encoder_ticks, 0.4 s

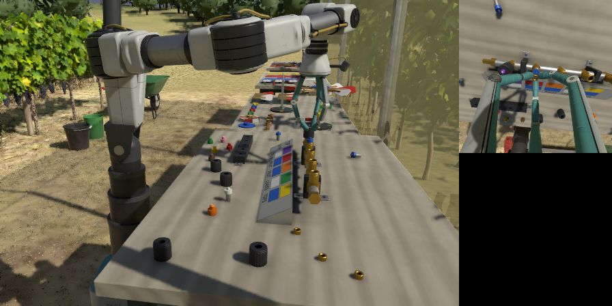R joints 99 39 -85 85 -87 98 -11, 582 -148 131, 0 1 -100, -55 -84 0, 10, tips 0 -12 199, 9 7 199, -10 6 200. Torso joints 301. Base. Camera 328 -1156 387, 2 95 -31, 100 -2 0
3177,2497,1085,3016,1058,3168,1925,10,0,-12,199,9,7,199,-10,6,200,301,0,0,2048

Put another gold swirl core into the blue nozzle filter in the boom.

3174,2499,1083,3019,1055,3166,1925,0,0,-7,198,2,3,197,0,1,196,301,0,0,2048
